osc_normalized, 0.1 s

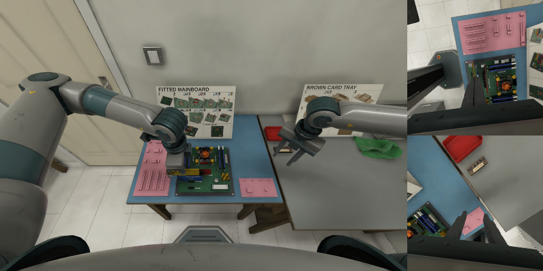R 435 -332 173, 0 0 -100, -71 -71 0, 50. L 379 82 186, 1 1 -100, 100 0 1, 1. Base. Head 0 52. Camera 130 -2 719, 61 0 -79, 0 -100 0

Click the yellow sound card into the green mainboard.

[0.000, 0.000, 0.000, 0.000, 0.000, 0.000, 0.22, -0.011, -0.016, -0.120, 0.000, 0.000, 0.000, 0.99, 0.000, 0.000, 0.000, 0.000, 0.000]
